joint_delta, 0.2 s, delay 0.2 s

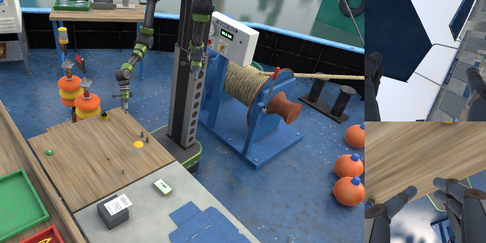R joints -28 13 67 28 -52 131, 507 46 903, -1 -3 -100, -42 -91 3, 25, tips 0 -22 146, 12 20 147, -12 21 146. L joints 43 -20 141 1 -35 -1, 400 520 1433, 59 55 59, 43 40 -81, 126, tips 0 75 145, 12 -74 147, -12 -74 147. Torso joints 838. Base. Camera 1459 1432 2178, -58 -52 -63, -73 68 10

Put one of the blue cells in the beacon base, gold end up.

R499497505498498502501t500500500i500500500m500500500 L503498502506501496500 B533532613
